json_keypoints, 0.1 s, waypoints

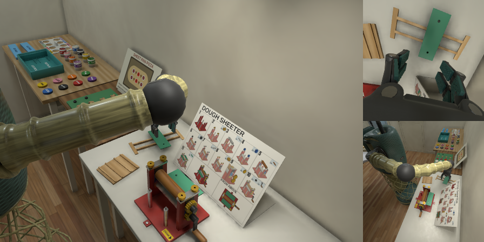R 739 98 114, -3 0 -100, 100 9 -4, 74. Base. Camera 342 -882 913, 36 73 -58, 91 -42 3
{"arm": {"points": [743.6, 98.8, 233.8, 692.4, 94.0, 115.6, 786.4, 102.6, 112.2]}, "base": [0.0, 0.0, 0.000]}

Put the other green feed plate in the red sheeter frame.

{"arm": {"points": [749.8, 161.1, 188.9, 699.7, 157.0, 70.1, 793.7, 165.3, 67.7]}, "base": [0.0, 0.1, 0.000]}
